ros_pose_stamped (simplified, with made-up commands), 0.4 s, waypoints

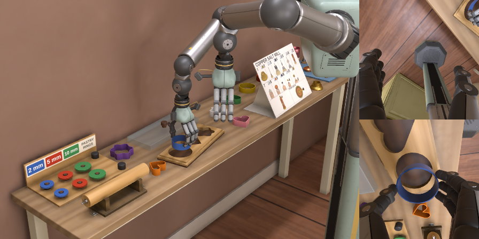R 580 -22 911, 0 -1 -100, -76 65 0, 74, tips 0 -49 145, 23 37 146, 0 43 147, -23 37 147. L 430 230 1162, 0 -1 -100, 0 -100 1, 126, tips 0 76 145, 23 -74 147, 0 -74 147, -23 -74 147. Base. Camera 494 1831 1879, 5 -90 -43, -100 -5 0
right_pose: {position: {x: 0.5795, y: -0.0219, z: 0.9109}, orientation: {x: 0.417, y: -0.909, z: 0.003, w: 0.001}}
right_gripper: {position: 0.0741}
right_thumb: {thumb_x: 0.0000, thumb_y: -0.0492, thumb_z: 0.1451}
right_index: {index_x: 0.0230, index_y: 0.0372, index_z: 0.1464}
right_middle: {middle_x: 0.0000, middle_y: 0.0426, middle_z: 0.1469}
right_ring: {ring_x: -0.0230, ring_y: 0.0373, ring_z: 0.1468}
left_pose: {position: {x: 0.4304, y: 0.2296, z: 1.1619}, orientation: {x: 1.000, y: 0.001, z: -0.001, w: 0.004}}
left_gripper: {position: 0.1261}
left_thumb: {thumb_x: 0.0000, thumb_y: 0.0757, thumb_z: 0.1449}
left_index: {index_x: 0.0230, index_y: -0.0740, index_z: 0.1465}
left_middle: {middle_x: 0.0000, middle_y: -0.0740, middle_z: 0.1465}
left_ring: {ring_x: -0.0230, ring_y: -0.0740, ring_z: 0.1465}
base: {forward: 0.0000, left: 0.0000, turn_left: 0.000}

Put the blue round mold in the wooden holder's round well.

right_pose: {position: {x: 0.5789, y: -0.0265, z: 0.9111}, orientation: {x: 0.417, y: -0.909, z: 0.000, w: -0.001}}
right_gripper: {position: 0.0592}
right_thumb: {thumb_x: 0.0000, thumb_y: -0.0377, thumb_z: 0.1447}
right_index: {index_x: 0.0230, index_y: 0.0340, index_z: 0.1463}
right_middle: {middle_x: 0.0000, middle_y: 0.0309, middle_z: 0.1460}
right_ring: {ring_x: -0.0230, ring_y: 0.0320, ring_z: 0.1458}
left_pose: {position: {x: 0.4296, y: 0.2239, z: 1.1633}, orientation: {x: 1.000, y: 0.000, z: -0.001, w: 0.000}}
base: {forward: 0.0000, left: 0.0002, turn_left: 0.001}
